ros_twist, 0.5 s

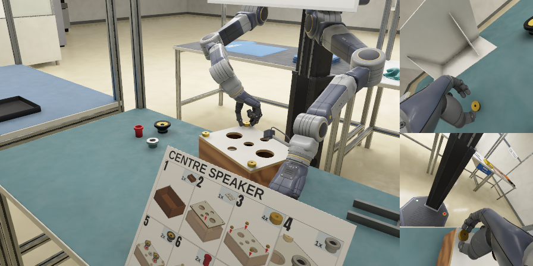R 349 160 935, 0 0 -100, -98 18 0, 26, tips 15 26 124, 23 67 125, 6 67 125, -10 41 65, -22 40 59. L 543 595 877, 0 0 -100, -91 -42 0, 38, tips 15 -20 125, 24 -73 126, 6 -73 125, -10 -40 66, -21 -39 59. Base. Camera 1067 1165 1433, -42 -81 -41, -89 46 1

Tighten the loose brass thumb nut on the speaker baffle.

right_twist: {linear: {x: 0.000, y: 0.001, z: 0.000}, angular: {x: 0.00, y: 0.00, z: 0.00}}
right_gripper: {position: 0.007}
right_thumb: {thumb_x: 0.003, thumb_y: 0.013, thumb_z: -0.001}
right_index: {index_x: 0.000, index_y: -0.004, index_z: 0.001}
right_middle: {middle_x: 0.000, middle_y: -0.009, middle_z: 0.000}
right_ring: {ring_x: 0.000, ring_y: 0.000, ring_z: 0.000}
right_little: {little_x: 0.002, little_y: -0.001, little_z: 0.002}
left_twist: {linear: {x: 0.000, y: 0.001, z: -0.001}, angular: {x: 0.00, y: 0.00, z: 0.00}}
left_gripper: {position: 0.038}
left_thumb: {thumb_x: 0.000, thumb_y: 0.000, thumb_z: 0.000}
left_index: {index_x: 0.000, index_y: 0.000, index_z: 0.000}
left_middle: {middle_x: 0.000, middle_y: 0.000, middle_z: 0.000}
left_ring: {ring_x: 0.000, ring_y: 0.000, ring_z: 0.000}
left_little: {little_x: 0.000, little_y: 0.000, little_z: 0.000}
cmd_vel: {linear: {x: 0.000, y: 0.000}, angular: {z: 0.000}}
